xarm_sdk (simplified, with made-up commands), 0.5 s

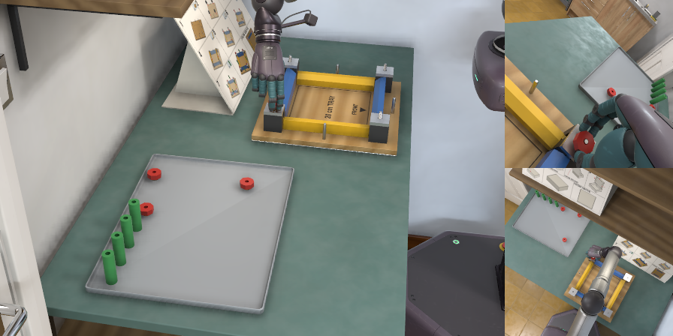R 617 145 893, 0 -1 -100, -19 98 -1, 25, tips 15 26 125, 25 66 126, 7 66 126, -10 40 66, -22 39 60. Base. Camera 414 1659 1755, 14 -81 -57, -99 -17 0
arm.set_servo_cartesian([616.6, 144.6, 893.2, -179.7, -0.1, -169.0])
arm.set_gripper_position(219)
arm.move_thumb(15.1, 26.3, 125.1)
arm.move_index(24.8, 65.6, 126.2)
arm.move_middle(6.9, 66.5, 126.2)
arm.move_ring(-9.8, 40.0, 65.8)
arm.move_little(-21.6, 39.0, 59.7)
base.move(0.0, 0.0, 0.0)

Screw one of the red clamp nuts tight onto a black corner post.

arm.set_servo_cartesian([616.6, 143.5, 891.9, -179.8, 0.2, -182.1])
arm.set_gripper_position(60)
arm.move_thumb(20.1, 64.9, 106.6)
arm.move_index(21.4, 47.7, 117.8)
arm.move_middle(5.3, 49.8, 117.0)
arm.move_ring(-9.7, 39.9, 60.4)
arm.move_little(-20.0, 39.0, 54.4)
base.move(0.1, 0.1, 0.0)
